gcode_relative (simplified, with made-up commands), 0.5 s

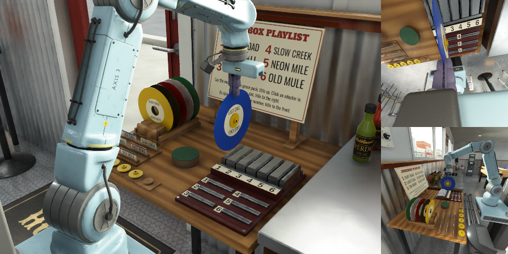R 548 -10 280, -1 -1 -100, 0 -100 1, 1. Base. Camera -249 -561 647, 67 60 -44, 65 -76 -3

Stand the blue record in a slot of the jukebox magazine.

G91 G1 X60.8 Y2.0 Z-57.2 A0.0 B0.3 C0.1 S0.0
